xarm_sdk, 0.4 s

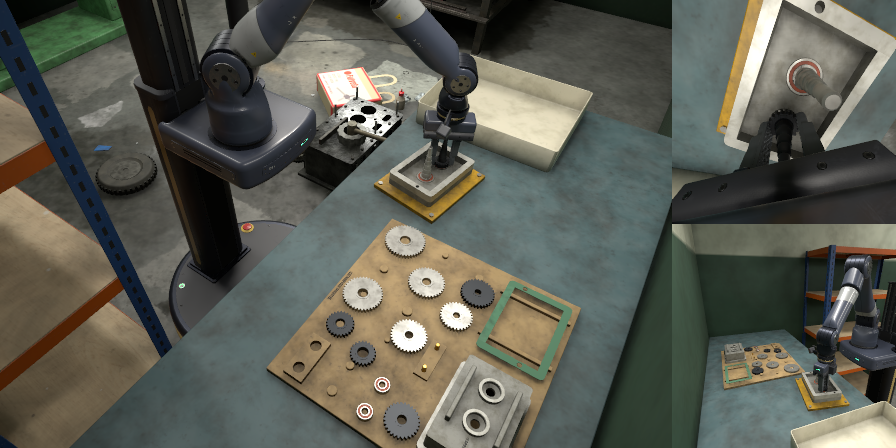R 481 234 59, 0 0 -100, -86 -51 0, 34. Base. Camera 800 -662 811, -39 56 -73, 82 58 0
arm.set_servo_cartesian([481.4, 234.4, 58.9, 179.9, 0.3, -59.4])
arm.set_gripper_position(261)
base.move(0.0, 0.0, 0.0)

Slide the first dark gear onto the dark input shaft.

arm.set_servo_cartesian([481.3, 235.0, 58.9, 179.9, 0.3, -59.5])
arm.set_gripper_position(377)
base.move(0.0, -0.1, 0.0)
